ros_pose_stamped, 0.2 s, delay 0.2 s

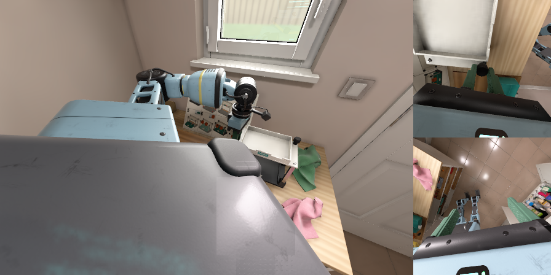R 350 -289 457, 1 1 -100, 0 -100 -1, 110. L 358 447 194, 0 -1 -100, -78 -63 0, 24. Base. Head 72 42. Camera 105 79 584, 23 71 -67, 95 -31 0
right_pose: {position: {x: 0.3499, y: -0.2892, z: 0.4575}, orientation: {x: -1.000, y: 0.000, z: -0.003, w: 0.003}}
right_gripper: {position: 0.1100}
left_pose: {position: {x: 0.3576, y: 0.4469, z: 0.1938}, orientation: {x: 0.902, y: -0.432, z: 0.001, w: 0.003}}
left_gripper: {position: 0.0244}
base: {forward: 0.0000, left: 0.0000, turn_left: 0.000}
head: {pan: 1.254, tilt: 0.729}

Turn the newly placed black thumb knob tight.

right_pose: {position: {x: 0.3503, y: -0.2886, z: 0.4580}, orientation: {x: -1.000, y: 0.000, z: -0.003, w: 0.003}}
left_pose: {position: {x: 0.3582, y: 0.4488, z: 0.1908}, orientation: {x: 0.902, y: -0.432, z: 0.001, w: 0.003}}
left_gripper: {position: 0.0394}
base: {forward: 0.0002, left: 0.0000, turn_left: 0.000}
